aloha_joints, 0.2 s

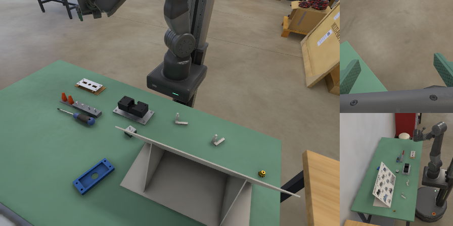R joints 37 14 112 -54 69 -65, 209 -369 310, -48 -59 -65, -81 58 7, 110. Torso joints 506. Base. Camera 852 330 612, -64 -28 -71, -46 88 7
[0.637, 0.239, 1.960, -0.945, 1.206, -1.139, 1.00, 0.506, 0.000, 0.000, 0.000]

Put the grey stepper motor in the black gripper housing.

[0.619, 0.253, 1.962, -0.914, 1.207, -1.088, 0.64, 0.506, 0.000, 0.000, 0.000]
